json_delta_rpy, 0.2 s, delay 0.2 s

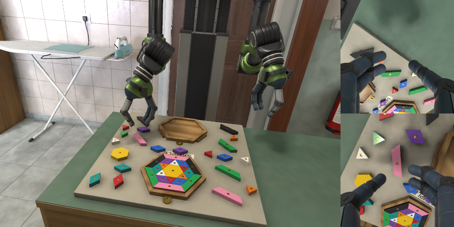R 504 -179 932, 0 0 -100, -66 75 0, 34, tips 0 -26 145, 12 25 146, -12 25 146. L 424 232 989, 0 0 -100, 85 52 0, 35, tips 0 27 146, 12 -25 146, -12 -25 146. Base. Camera 1164 6 1307, -89 -11 -45, -15 99 5

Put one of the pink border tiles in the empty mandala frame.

{"right": {"position": {"x": 0.2, "y": -0.1, "z": -7.0}}}
